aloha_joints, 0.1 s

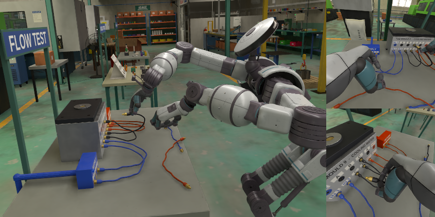R joints 144 23 -107 101 -106 85 -24, 816 23 164, 31 38 -87, 39 -89 -25, 0, tips 26 39 132, 29 60 134, 9 56 79. L joints 139 90 -97 135 -111 54 -95, 617 301 196, 18 -53 -83, -94 -33 1, 9, tips 24 -37 133, 26 -80 135, 8 -54 93. Torso joints 314. Base. Camera 516 1609 667, 8 -96 -28, -100 -6 -5
[2.423, 1.562, -1.687, 2.364, -1.930, 0.937, -1.660, 0.08, 0.024, -0.037, 0.133, 0.026, -0.080, 0.135, 0.008, -0.054, 0.093, 2.511, 0.405, -1.870, 1.754, -1.846, 1.475, -0.423, 0.00, 0.026, 0.039, 0.132, 0.029, 0.060, 0.134, 0.009, 0.056, 0.079, 0.314, 0.000, 0.000, 0.000]

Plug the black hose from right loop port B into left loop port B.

[2.422, 1.563, -1.688, 2.364, -1.931, 0.935, -1.660, 0.08, 0.024, -0.037, 0.133, 0.026, -0.080, 0.135, 0.008, -0.054, 0.093, 2.485, 0.338, -1.866, 1.648, -1.802, 1.542, -0.307, 0.00, 0.026, 0.053, 0.126, 0.031, 0.047, 0.125, 0.009, 0.055, 0.079, 0.315, 0.000, 0.000, 0.000]
